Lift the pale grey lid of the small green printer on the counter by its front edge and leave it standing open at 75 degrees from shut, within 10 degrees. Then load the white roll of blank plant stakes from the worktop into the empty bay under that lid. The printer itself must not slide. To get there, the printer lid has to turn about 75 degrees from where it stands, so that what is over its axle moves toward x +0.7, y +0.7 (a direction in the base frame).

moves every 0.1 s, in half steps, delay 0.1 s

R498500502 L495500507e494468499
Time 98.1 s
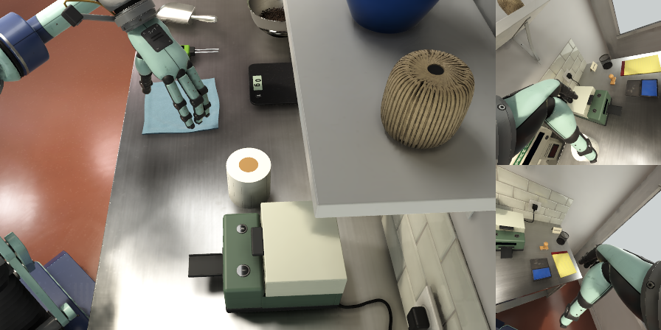C551 R395626336500600500573500432096t515488623i521606624m504606625r487607622e320582293 L463640399500600500427500568096t515512623i521394624m504394625r487393622e424631488

Lt507496501i500497499m500499500
Lt537473501i501491496m500491499r500496499
Lt557443487i503475486m500478495r499487495
Lt549419467i505470479m500461483r497472485
Lt509414453i504473478m500465479r496470480
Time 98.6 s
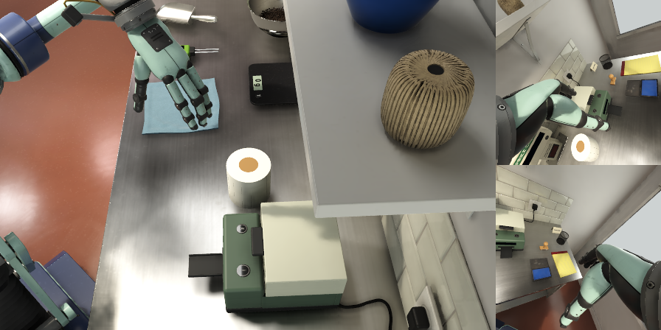C551 R395627336500600500573500432096t515488623i521606624m504606625r487607622e320582292 L463639399499600500427500568088t553487623i522384620m504383624r487388620e424631487

Lt485440464
Lm501492491r498490491
Lt488488493i501495494r499495495
Lt493495498i501496496
L494520503498498502500m500499500
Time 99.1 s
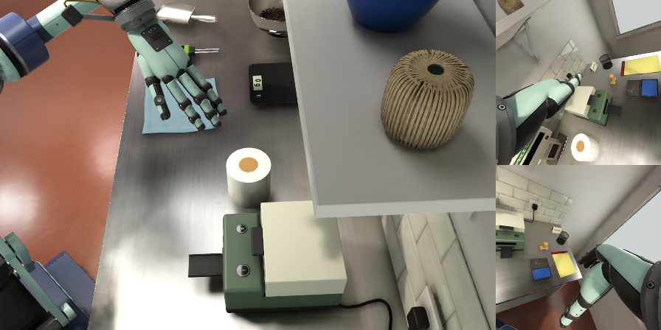C551 R395627336500600500573500432096t515488623i521606624m504606625r487607622e320582292 L463639399499600500427500568029t559398575i526360601m505347602r483356598e424631487

L493546495494496503500i501497496
L492572487488496503500t501500500i500497496e527580479
L490590479486496502500t501500500i500499499e523614475
L491600475485496504500t499500500
L489596473485494504500
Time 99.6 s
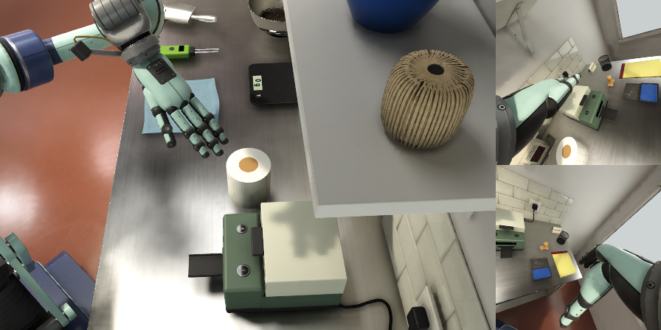C551 R396627336499600500573501432096t515488623i521606624m504606625r487607622e320582293 L462656393497599490424504565031t557397574i527355596m505346602r483355597e430654482

L485596472485494504500i500499499
R494498503 L487596470486494502500
L491596471486494502500
L495594473487496505500
L501590474490496503500
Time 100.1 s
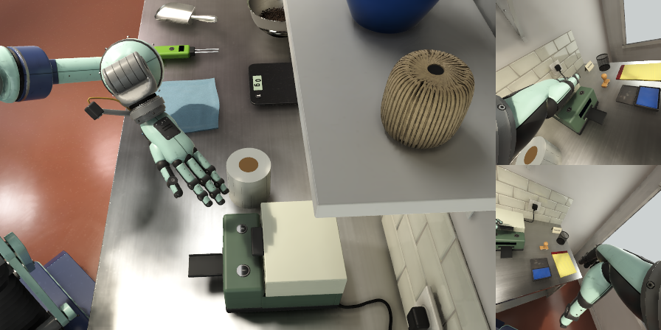C551 R395627336500600500573500432096t515488623i521606624m504606625r487607622e320582292 L460682384495597476420510559031t555396574i527355595m505346602r483355597e422681478

L509582477492496501500
L512572481494498501500
L514556488
L511536493
L504514498
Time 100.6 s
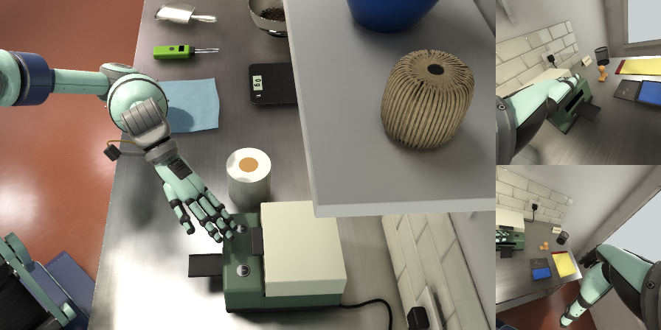C551 R395627336500600500573500432096t515488623i521606624m504606625r487607622e320582292 L463701378494596471419512557031t555396574i527355595m505346602r483355597e415693476

hold
L498498504
hold
hold
L497498506
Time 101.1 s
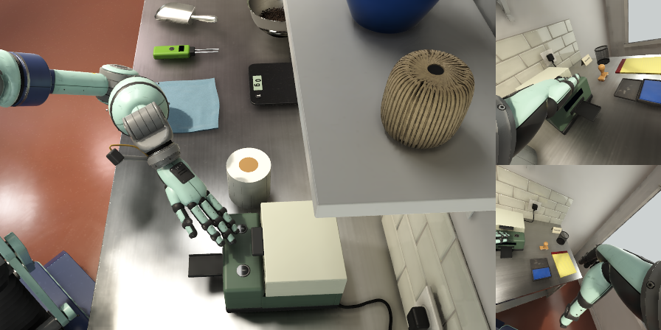C551 R395627336500600500573500432096t515488623i521606624m504606625r487607622e320582292 L464702377494595471419512557031t555396574i527355595m505346602r483355597e414694476

L495496507
hold
hold
hold
L513512493
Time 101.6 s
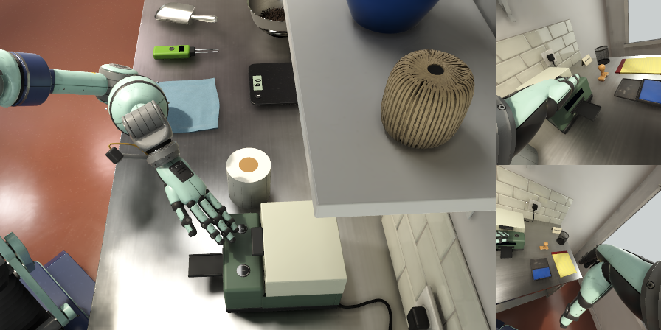C551 R395627336500600500573500432096t515488623i521606624m504606625r487607622e320582292 L463702378494595471419512557031t555396574i527355595m505346602r483355597e414694476

L530524483
L536522482
L534514484
L529502489498498500500
L525490493
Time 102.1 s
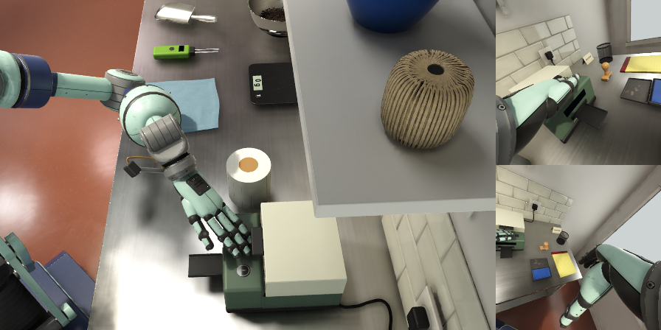C551 R395627336500600500573500432096t515488623i521606624m504606625r487607622e320582292 L472707373493596471419512557031t555396574i527355595m505346602r483355597e418694472

L518476498
L514460502
L522442505
L534430506r499500499
L545428507
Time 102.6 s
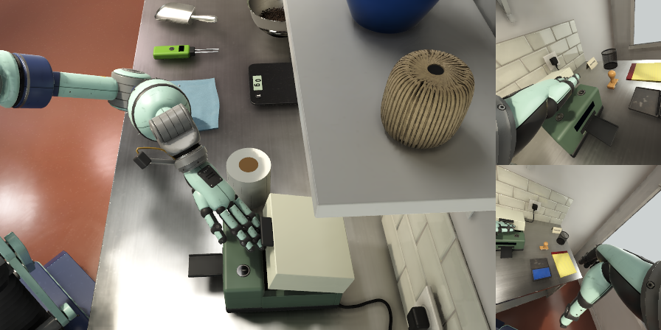C551 R395627336500600500573500432096t515488623i521606624m504606625r487607622e320582292 L478697372494595471418512556031t555396574i527355595m505346602r483355598e424690468

L553432508
L562438507r500500501
L568448508
L570458508r500499500
L568468508r500499498
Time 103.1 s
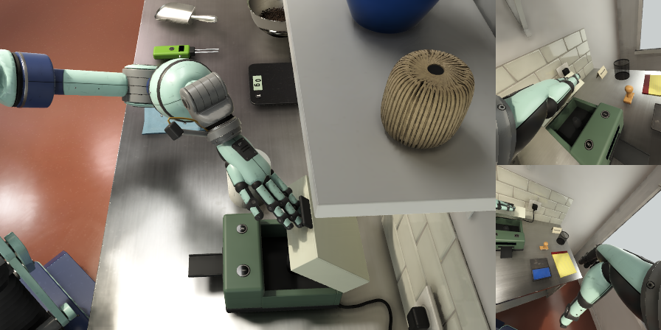C551 R395627336500600500573500432096t515488623i521606624m504606625r487607622e320582292 L496681373494595471418512557031t555396574i527355595m505346602r482356599e434680461

L558478507r500500499
L548486506r500502502
L536492506r500499499
L526496505r499497497
L514500504r499497496
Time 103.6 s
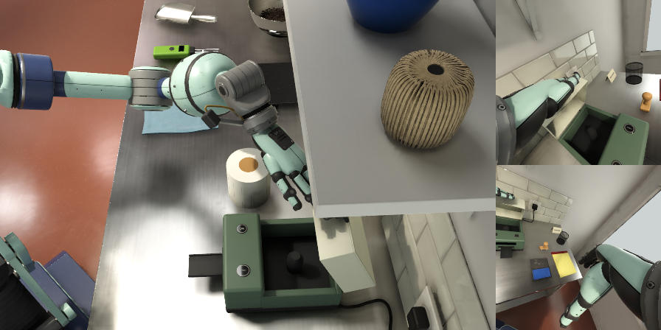C551 R395627336500600500573500432096t515488623i521606624m504606625r487607622e320582292 L510676373494595471419512557031t555396574i527355595m505346602r483358601e440675453

Lr499497496
Lr500498497
Lr500500499
L491496505
L469492502r500501500
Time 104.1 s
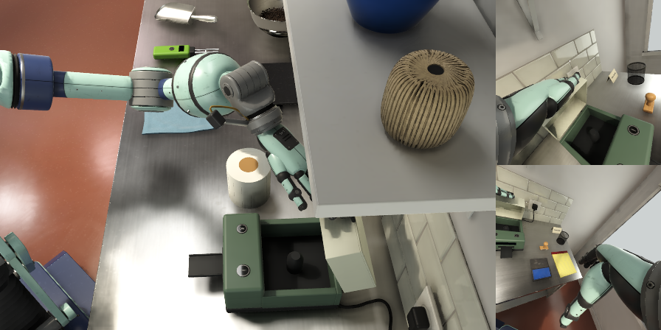C551 R395627336500600500573500432096t515488623i521606624m504606625r487607622e320582292 L511676373494595471418512556031t555396574i527355595m505346602r483358602e441675451

L441486501r500496495
L420482509502504496500
L415482520507510491500
L436490533512516485500
L463500542514522484500r499497496
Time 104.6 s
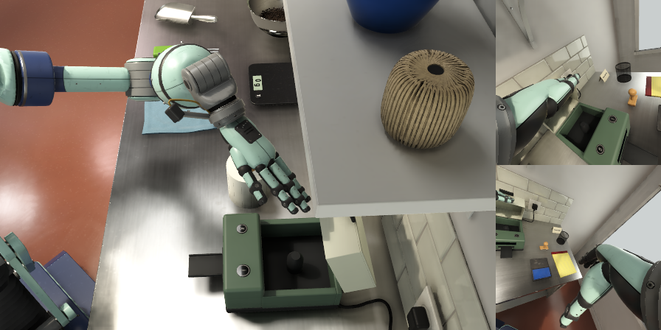C551 R395627336500600500573501432096t515488623i521606624m504606625r487607622e320582292 L494672376498597474422515561031t555396574i527355595m505346602r483358601e437675460

L478508546514524482500
L482510548517524480500
L482508548517524480500e487500521
L480508548517524480500
L478510546517524480500
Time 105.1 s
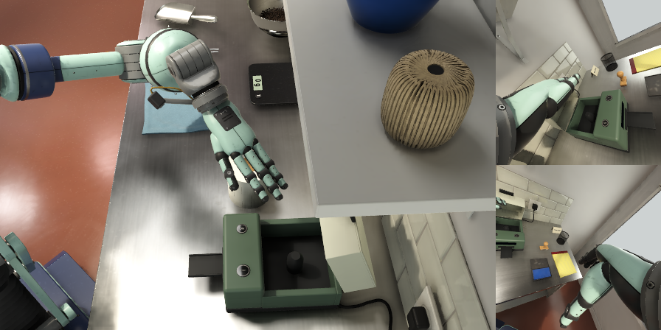C551 R395627336500600500573501432096t515488623i521606624m504606625r487607622e320582292 L490674388513598487441518579031t555396574i527355595m505346602r482358601e431673473

L480512546517524480500
L481518544517524480500
L481522544517524478500
L483526544517522478500
L483528544517522480500
